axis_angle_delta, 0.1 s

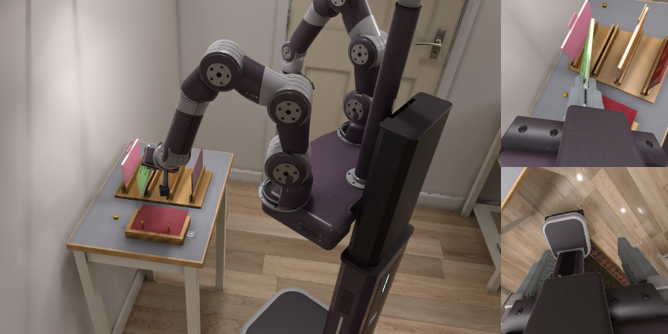R 350 -220 217, 0 0 -100, 0 -100 0, 94. L 459 286 203, 72 -21 -67, -58 -72 -39, 6. Base. Camera -404 932 1018, 49 -63 -61, -76 -65 5

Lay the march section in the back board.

right position: 0.0 0.0 0.0; rotation: 0.65 -0.76 0.00 0.1
left position: -1.5 -0.5 -0.6; rotation: 0.79 -0.13 0.60 9.9; gripper: 0.0
base: 0.0 0.0 0.0
